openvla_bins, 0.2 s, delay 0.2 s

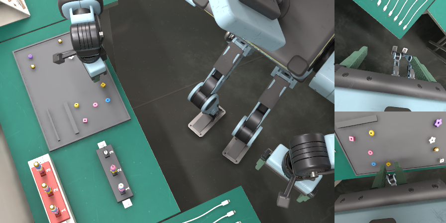R -221 -111 1357, -5 40 92, -49 -81 32, 22. L 270 165 1077, -4 39 92, -77 -61 22, 110. Base. Camera 2099, 4 -39 -92

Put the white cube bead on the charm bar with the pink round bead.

118 97 148 128 127 125 50 128 128 128 128 128 128 255 128 128 128
